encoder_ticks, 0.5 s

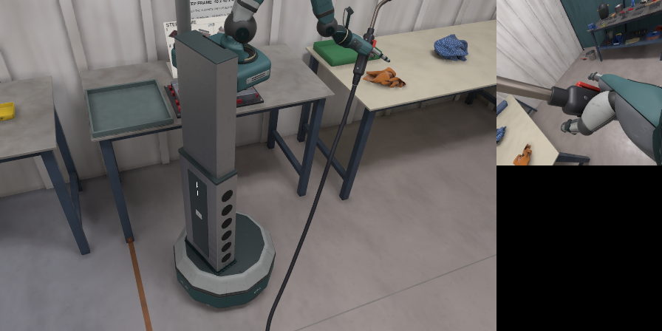R joints 33 19 138 -36 87, 519 -258 1337, 89 14 -44, 1 -96 -28, 65, tips 19 12 125, 26 141 99, 6 42 99. Torso joints 966. Base. Camera -841 -1011 2044, 51 53 -68, 75 -66 5
2424,2260,3620,1640,3041,65,19,12,125,26,141,99,6,42,99,966,0,0,2048

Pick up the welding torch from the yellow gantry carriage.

2379,2244,3621,1702,2963,61,19,13,125,26,141,99,6,38,96,967,0,0,2048
